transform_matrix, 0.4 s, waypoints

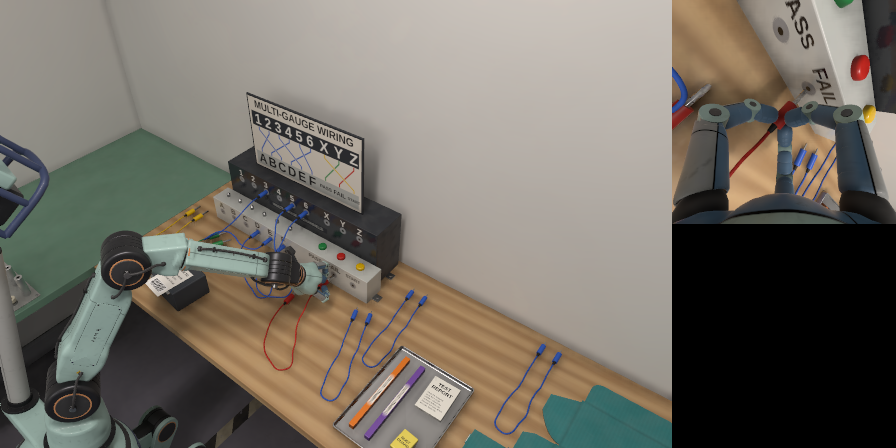R 620 -241 47, 65 0 -76, 38 -86 33, 11, tips 0 -16 132, 9 5 129, -12 8 133. Base. Camera -168 -976 1186, 58 50 -65, 64 -77 -3
matrix: 0.658 0.381 0.649 0.620 0.503 -0.864 -0.003 -0.241 0.560 0.329 -0.761 0.047; gripper: 0.011; thumb: 0.000 -0.016 0.132; index: 0.009 0.005 0.129; middle: -0.012 0.008 0.133
base: 0.000 0.000 0.000

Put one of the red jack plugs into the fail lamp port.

matrix: 0.656 0.380 0.653 0.628 0.503 -0.864 -0.002 -0.242 0.563 0.330 -0.758 0.047; gripper: 0.000; thumb: 0.000 -0.009 0.127; middle: -0.005 -0.002 0.125
